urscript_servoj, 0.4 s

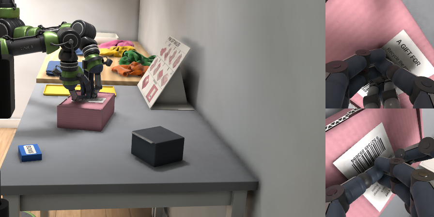R joints -24 -2 102 1 -99 -44, 454 18 876, 25 62 -74, 27 69 67, 0, tips 0 -4 144, 12 3 146, -12 3 146. L joints -19 -2 104 17 -66 150, 478 53 874, 2 3 -100, 69 -73 -1, 0, tips 0 3 143, 12 -2 145, -12 -2 145. Torso joints 696. Base. Camera 795 -1470 1284, -3 96 -28, 100 6 7
servoj([-0.4156, -0.0309, 1.7873, 0.0261, -1.7299, -0.7747]) # right
rq_move(255) # right
set_thumb([0.000, -0.004, 0.144]) # right
set_index([0.012, 0.003, 0.146]) # right
set_middle([-0.012, 0.003, 0.146]) # right
servoj([-0.3372, -0.0384, 1.8217, 0.3017, -1.1566, 2.6219]) # left
rq_move(255) # left
set_thumb([0.000, 0.003, 0.143]) # left
set_index([0.012, -0.002, 0.145]) # left
set_middle([-0.012, -0.002, 0.145]) # left
set_torso([0.696])
set_base([0.000, 0.000, 0.0000])

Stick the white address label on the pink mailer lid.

servoj([-0.4146, -0.0293, 1.7799, 0.0262, -1.7240, -0.7758]) # right
set_thumb([0.000, 0.002, 0.141]) # right
set_index([0.012, -0.002, 0.143]) # right
set_middle([-0.012, -0.002, 0.143]) # right
servoj([-0.3334, -0.0406, 1.7983, 0.3003, -1.1438, 2.6117]) # left
set_thumb([0.000, -0.005, 0.141]) # left
set_index([0.012, 0.004, 0.143]) # left
set_middle([-0.012, 0.004, 0.143]) # left
set_base([0.000, 0.000, 0.0001])
